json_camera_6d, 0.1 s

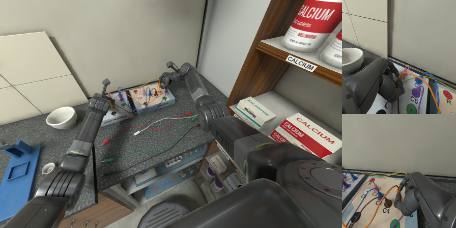R -71 -170 810, -61 64 46, -29 -72 63, 1, tips 17 36 106, 19 59 108, 6 45 62, -10 43 56, -22 42 51. L -350 -83 748, 20 -1 98, 94 30 -19, 3, tips 18 -33 107, 18 -57 108, 6 -45 63, -10 -43 56, -22 -41 51. Base. Camera 571, 0 -67 -74
{"right": {"position": [-0.071, -0.170, 0.810], "rotation": [-0.738, -0.250, -0.626, -0.288, -0.723, 0.628], "gripper": 0.001, "thumb": [0.017, 0.036, 0.106], "index": [0.019, 0.059, 0.108], "middle": [0.006, 0.045, 0.062], "ring": [-0.010, 0.043, 0.056], "little": [-0.022, 0.042, 0.051]}, "left": {"position": [-0.350, -0.083, 0.748], "rotation": [0.292, -0.954, -0.072, 0.935, 0.300, -0.187], "gripper": 0.003, "thumb": [0.018, -0.033, 0.107], "index": [0.018, -0.057, 0.108], "middle": [0.006, -0.045, 0.063], "ring": [-0.010, -0.043, 0.056], "little": [-0.022, -0.041, 0.051]}, "base": [0.000, 0.000, 0.000]}

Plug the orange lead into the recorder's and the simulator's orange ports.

{"right": {"position": [-0.071, -0.169, 0.811], "rotation": [-0.745, -0.226, -0.628, -0.306, -0.720, 0.622], "gripper": 0.000, "thumb": [0.019, 0.045, 0.102], "index": [0.020, 0.050, 0.103], "middle": [0.006, 0.044, 0.063], "ring": [-0.010, 0.042, 0.056], "little": [-0.021, 0.041, 0.051]}, "left": {"position": [-0.338, -0.086, 0.751], "rotation": [0.333, -0.938, -0.093, 0.907, 0.346, -0.238], "gripper": 0.000, "thumb": [0.018, -0.038, 0.104], "index": [0.019, -0.051, 0.105], "middle": [0.006, -0.044, 0.063], "ring": [-0.010, -0.043, 0.056], "little": [-0.022, -0.041, 0.051]}, "base": [0.000, 0.000, 0.000]}
